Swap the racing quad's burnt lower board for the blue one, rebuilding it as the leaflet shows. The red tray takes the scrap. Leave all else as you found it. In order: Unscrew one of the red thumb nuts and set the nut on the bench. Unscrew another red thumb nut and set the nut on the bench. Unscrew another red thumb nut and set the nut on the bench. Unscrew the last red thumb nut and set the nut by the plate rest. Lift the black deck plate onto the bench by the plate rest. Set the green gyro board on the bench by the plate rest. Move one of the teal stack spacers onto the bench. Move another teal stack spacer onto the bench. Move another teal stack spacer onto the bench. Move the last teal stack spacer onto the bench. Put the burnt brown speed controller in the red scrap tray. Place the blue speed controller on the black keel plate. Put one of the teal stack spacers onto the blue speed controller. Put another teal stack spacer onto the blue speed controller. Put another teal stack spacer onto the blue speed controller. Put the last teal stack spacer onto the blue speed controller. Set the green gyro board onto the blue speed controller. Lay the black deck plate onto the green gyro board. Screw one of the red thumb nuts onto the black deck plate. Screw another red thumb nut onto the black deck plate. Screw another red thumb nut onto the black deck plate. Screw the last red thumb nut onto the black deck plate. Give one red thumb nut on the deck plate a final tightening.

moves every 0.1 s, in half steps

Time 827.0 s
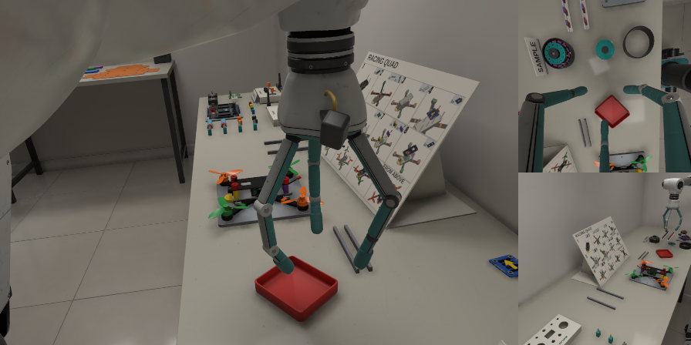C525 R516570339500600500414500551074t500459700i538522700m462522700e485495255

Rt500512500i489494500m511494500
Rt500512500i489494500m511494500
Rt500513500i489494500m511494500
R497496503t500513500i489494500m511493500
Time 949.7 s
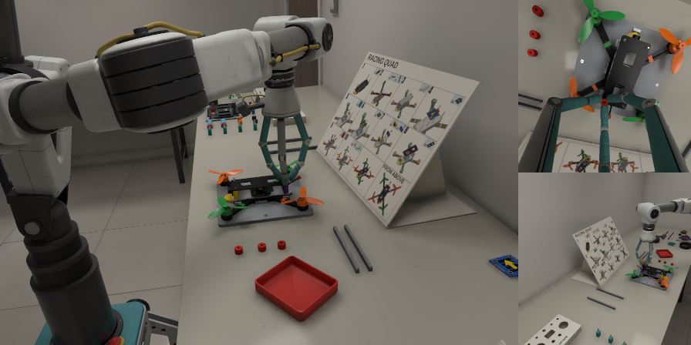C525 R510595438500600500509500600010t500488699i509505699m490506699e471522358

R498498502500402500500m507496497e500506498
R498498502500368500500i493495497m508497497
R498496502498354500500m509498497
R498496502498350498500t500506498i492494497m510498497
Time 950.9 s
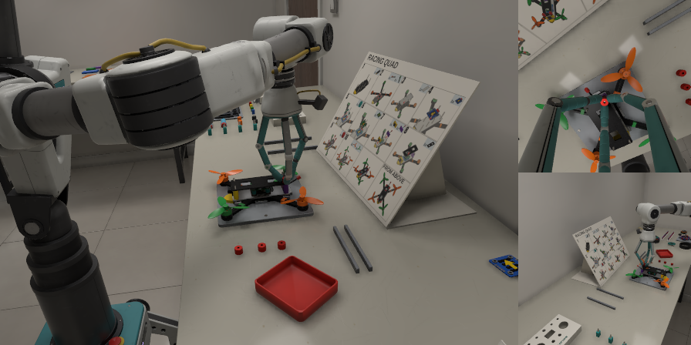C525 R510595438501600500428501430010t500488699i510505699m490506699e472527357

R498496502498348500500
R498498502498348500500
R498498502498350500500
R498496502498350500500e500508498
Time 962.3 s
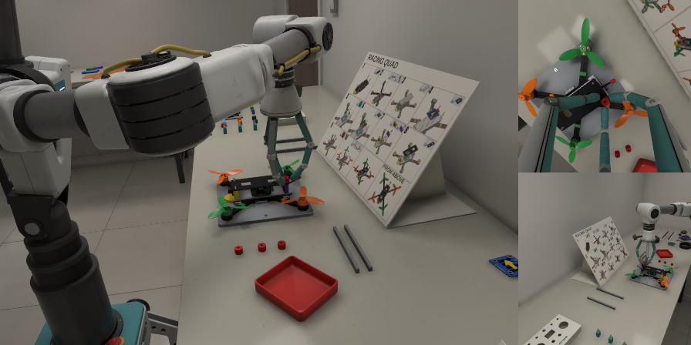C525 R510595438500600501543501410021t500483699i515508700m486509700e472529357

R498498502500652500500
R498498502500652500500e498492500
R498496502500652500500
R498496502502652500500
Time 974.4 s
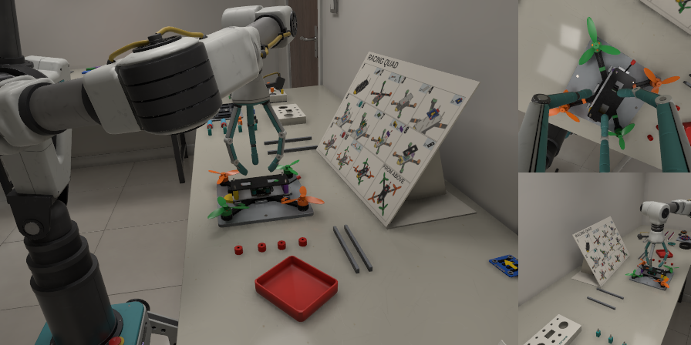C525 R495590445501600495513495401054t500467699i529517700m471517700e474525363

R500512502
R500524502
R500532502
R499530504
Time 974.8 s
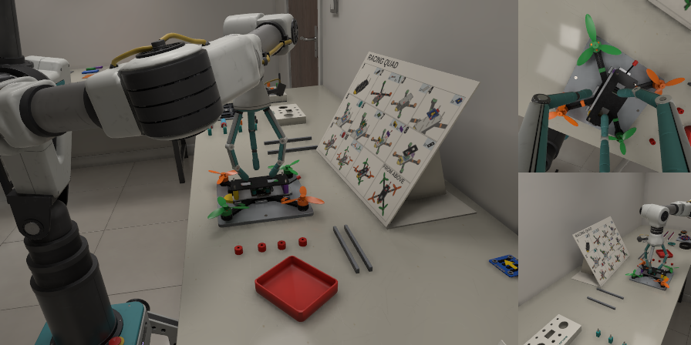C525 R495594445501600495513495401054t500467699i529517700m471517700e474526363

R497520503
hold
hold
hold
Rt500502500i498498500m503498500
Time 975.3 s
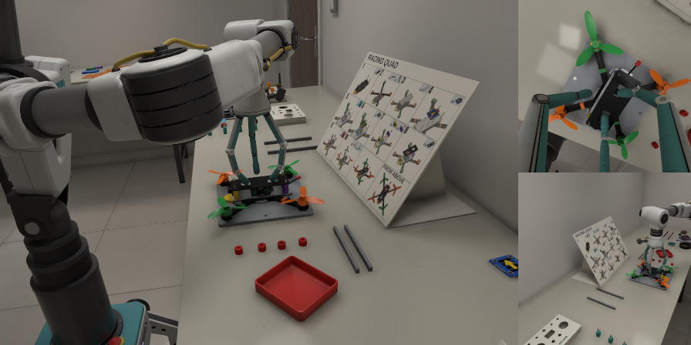C525 R495596445501600495513495401054t500467699i529517700m471517700e475528363

Rt500505500i496497500m505497500
Ri496497500
Rt500505500i495498500m505497500
Rt500505500i495498500m505497500
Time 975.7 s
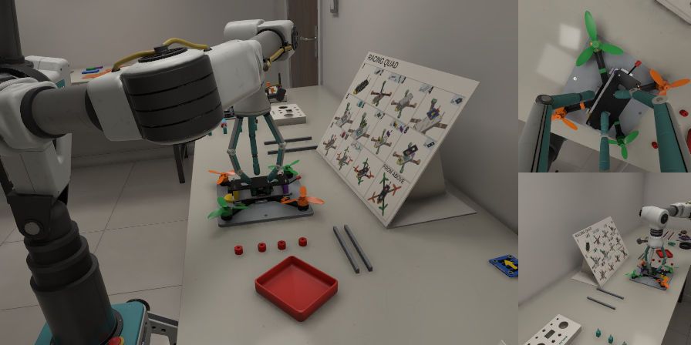C525 R495596445501600495513495401040t500473699i523513700m477513700e475528363

Ri496498500m505497500
Rt500505500i496497500m505497500
Rt500504500i500500499m500500499
R500498502t500504500i501501500
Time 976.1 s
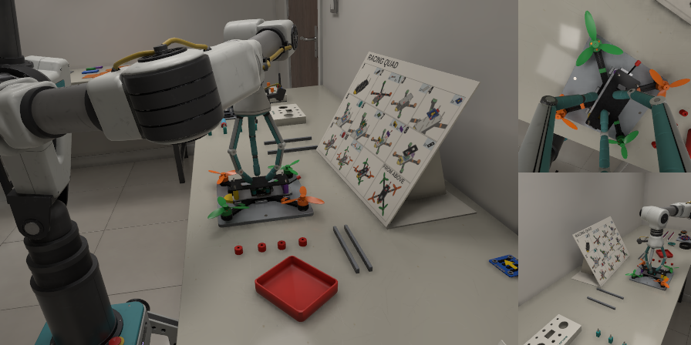C525 R495596445501600495513495401033t500479699i521512699m479512700e475528363

Rt500504500i501501500
Rt500504500
R498498502t500504500m500501500
Rt500504500
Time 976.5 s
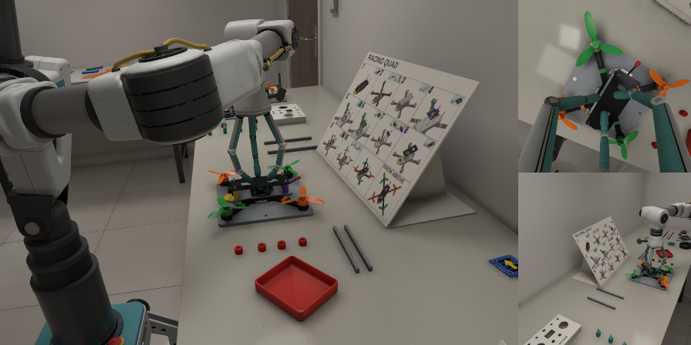C525 R495596445501600495513495401031t500485699i522513700m478512699e475528363

Rt500504500
Rt500504500
Rt500505500m499500500
Rt500503499i495497499m504497499
Rt500506497i490495497m509495497
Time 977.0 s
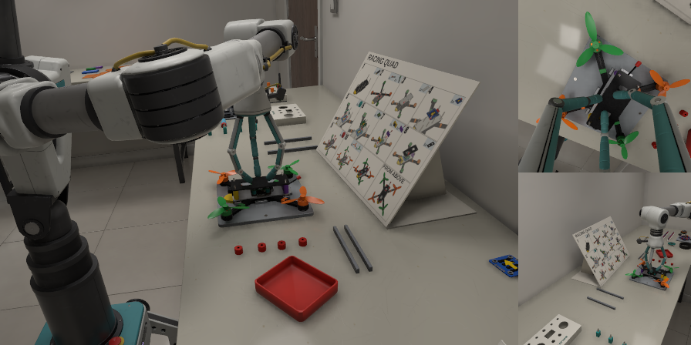C525 R495596446501600495513495401026t500489699i520512699m480512699e475528363

Rm508495498
Rt500505498i491495497m509495498
Rt500505499i489494497m510495498
Rt500506499i488493497m512494497
Rt500507498i486493496m513493496
Rm514493496
hold
R498496502
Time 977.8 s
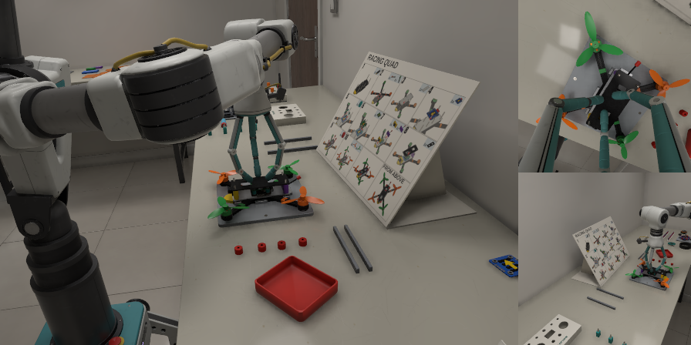C525 R495596445501600495513495401023t500491698i520511699m480511699e475528363

R498488502
R498480502
R498474502
R498478502
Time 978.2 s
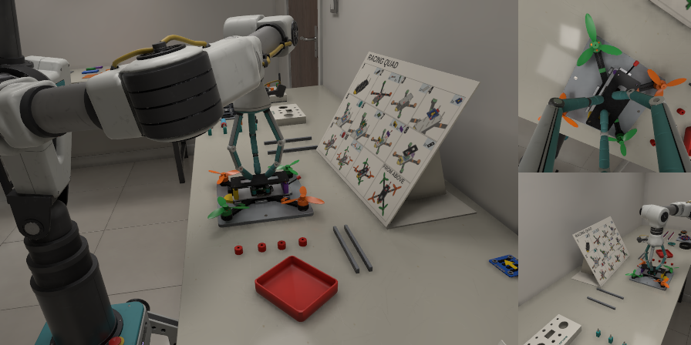C525 R495594445501600495513495401023t500491698i520511699m480511699e474527363

R498486502
hold
hold
hold
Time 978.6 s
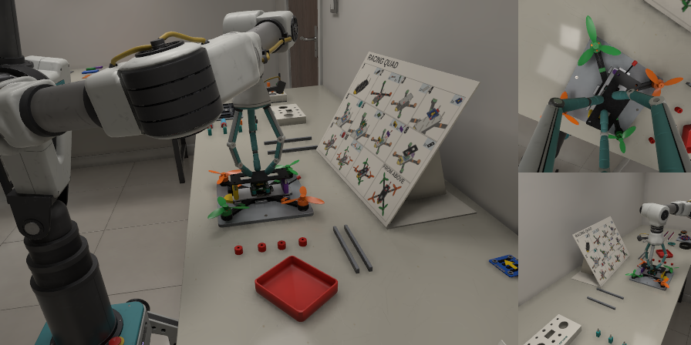C525 R495592445501600495513495401023t500491698i520511699m480511699e474526363

R499484506
R499472514500498500500
R503468535500488500500
R504474558500478500500
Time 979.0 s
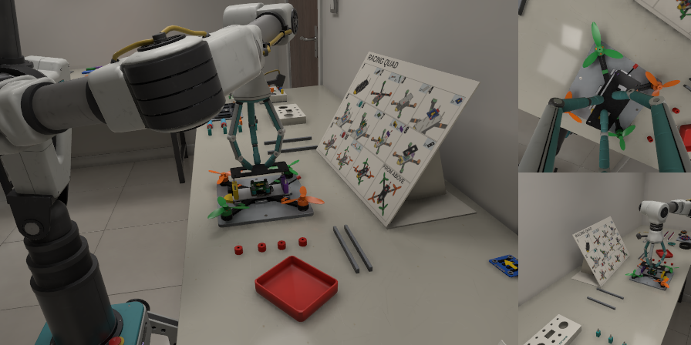C525 R495589448501600495516495401023t500491698i520511699m480511699e475525365

R508486584500466500500
R509496600500458498500
R511502611500454498500e524496595
R510504615500452498500
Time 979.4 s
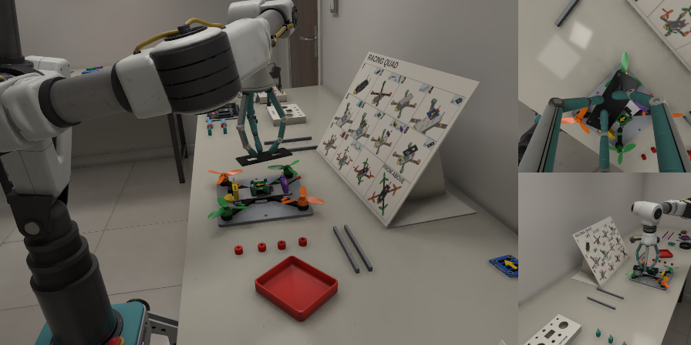C525 R498588465502600496539495408023t500491698i520511699m480511699e479524379

R510504615500452498500
R509506617500452498500
R512506615500452500500
R511506617500452500500
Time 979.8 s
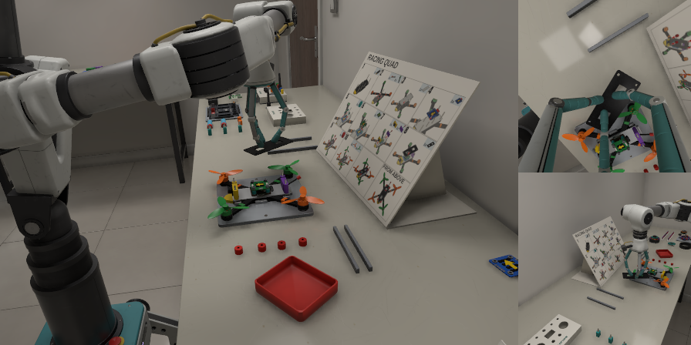C525 R500589485503600496564495423023t500491698i520511699m480511699e482524398

R512506615500452498500
R510506615500452498500
R510506615500452498500
R510510615500452498500
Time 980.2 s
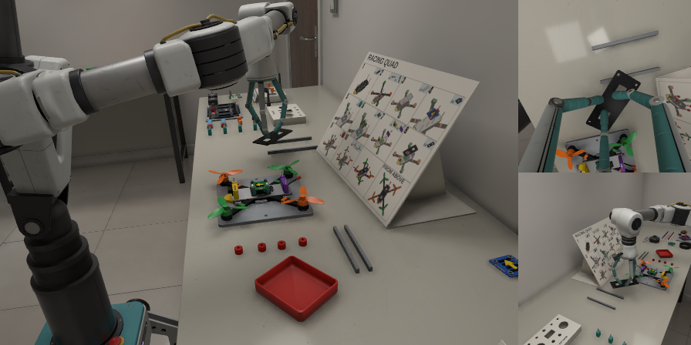C525 R502591504504600497583495444023t500491698i520511699m480511699e481525418

R510520605500454498500
R507532588500458498500
R504542558502464498500
R501548533502472498500
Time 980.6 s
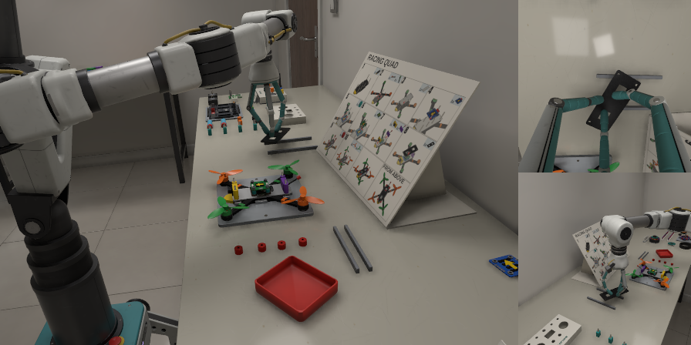C525 R504597519505600498594495466023t500491698i520511699m480511699e477528433

R499544512
R499534504
R498524502
R498516502
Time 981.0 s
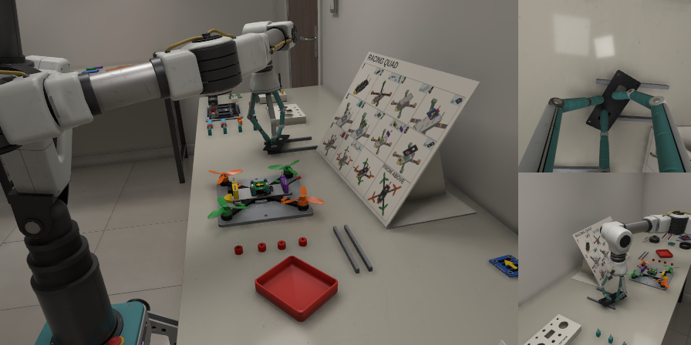C525 R504603520505600499595495470023t500491698i520511699m480511699e477531434

R498510500
hold
hold
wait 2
Rt500500499i491496497m509496497
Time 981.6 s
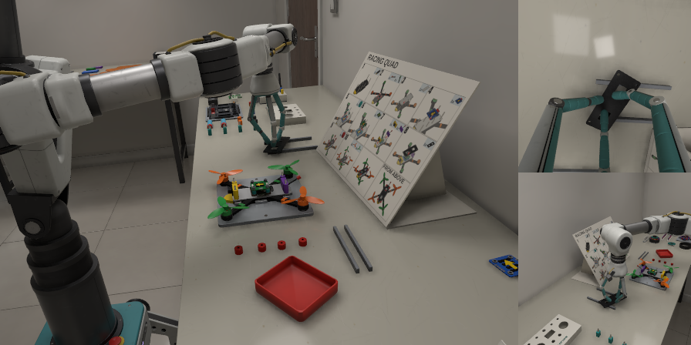C525 R504604519505600499595495470023t500491698i520511699m480511699e477532434

Rt500487501i501501499m499501499
Rt500478501i507505500m493505500
Rt500480502i508507501m492507501
hold
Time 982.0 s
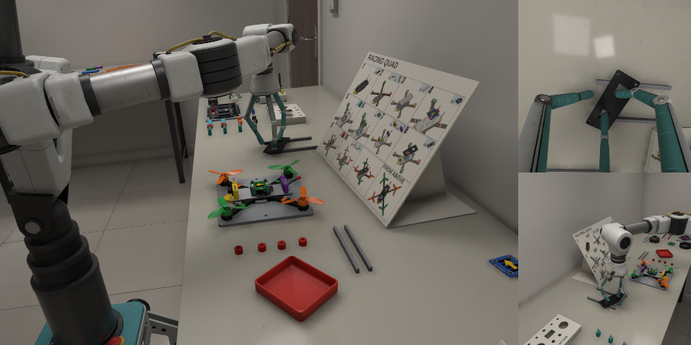C525 R504604519505600499595495470049t500469700i527516700m473516699e477532434

R498498502t500497500m498501500
Ri501500500
R498494502
R498476502
R498458502
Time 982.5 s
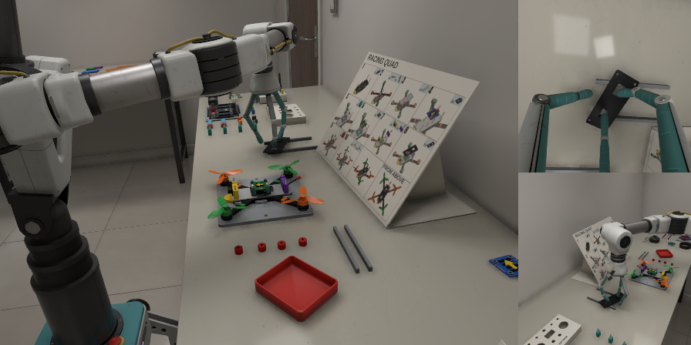C525 R504602520505600499595495470051t500468699i528516700m473516699e477532434

R498462502
R496478499
hold
hold
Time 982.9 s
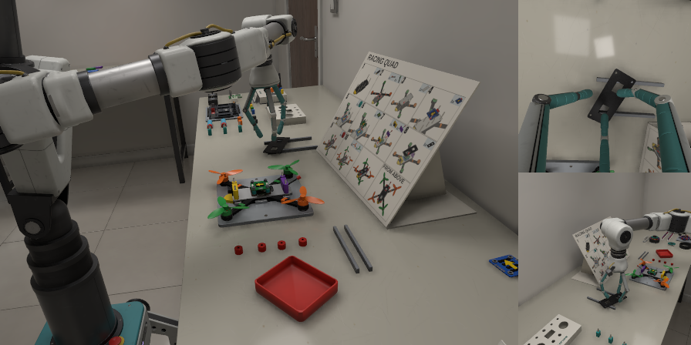C525 R504598519505600499595495470051t500468699i528516700m473516699e477529434

hold
R496476489500504500500t500498500i502501500m498501500
R496458472500510500500
R493452439500524500500
R489464408500538502500
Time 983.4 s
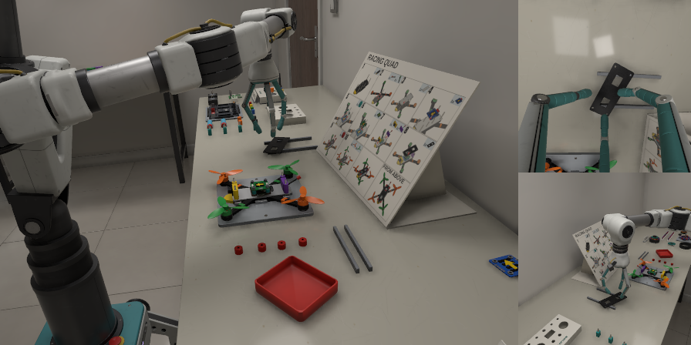C525 R503593515505600499593495465055t500466699i530517700m471517699e478527429

R486478384501546504500
R486484376501550504500
R485488374502552502500
R484488376500552502500
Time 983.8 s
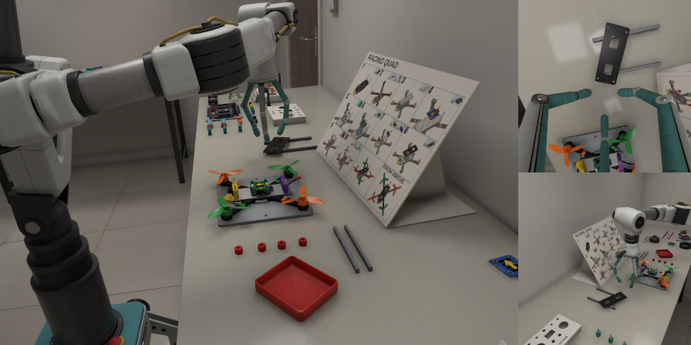C525 R501590495504600499580496440055t500466699i530517700m471517699e482525409

R484490376500552502500
R484490376501550504500
R484490376501550504500e486498378
R486490376502550502500
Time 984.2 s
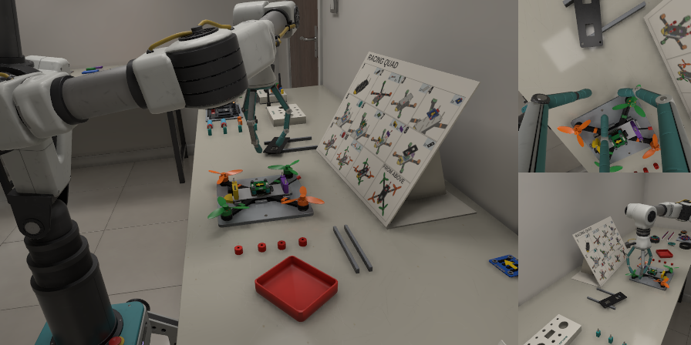C525 R499589473502600499558498419055t500466699i530517700m471517699e481525387

R486488378502552502500
R484492378502552502500
R485500382502550502500
R487512391500546502500
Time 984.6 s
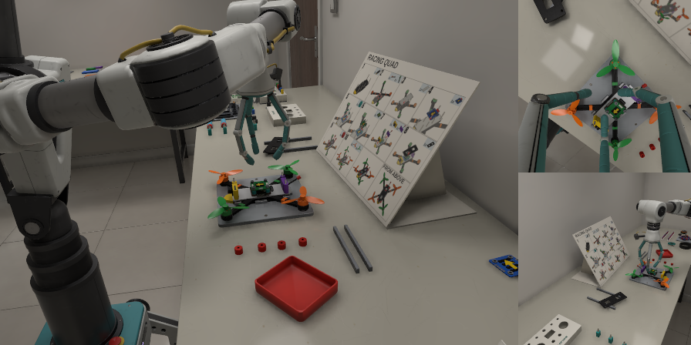C525 R497588452501600500531500405055t500466699i530517700m471517699e476525366

R490530422500536502500
R493542456500524502500
R495536485500514502500
R497518497
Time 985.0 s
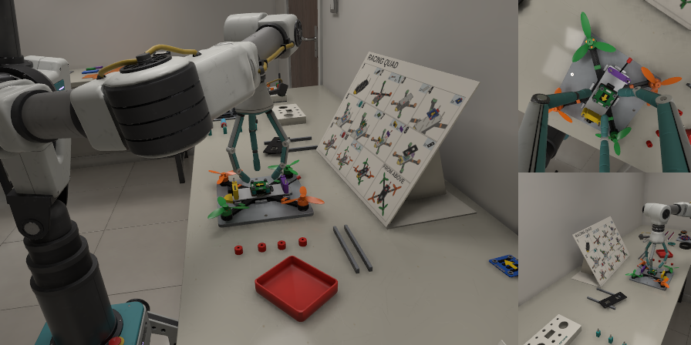C525 R496594441500600501514501401055t500466699i530517700m471517699e472529356

hold
hold
R498510502498500498500
R498522502
